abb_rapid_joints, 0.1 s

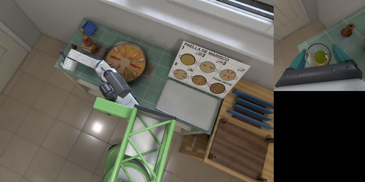R joints -42 74 -93 35 -117 36 29, 683 705 816, 32 59 -74, 88 -48 0, 85. Torso joints 400. Base. Camera 306 27 2004, 25 9 -96, 30 -95 0
MoveAbsJ [-41.9,73.6,-93.2,34.8,-116.6,35.6,29.0], vmax, fine, tool0;
g_MoveTo 85.3;
Set_torso [400.4];
Set_base [0.0,0.0,0.0];

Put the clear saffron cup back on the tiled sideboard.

Set_base [0.0,-0.1,0.0];
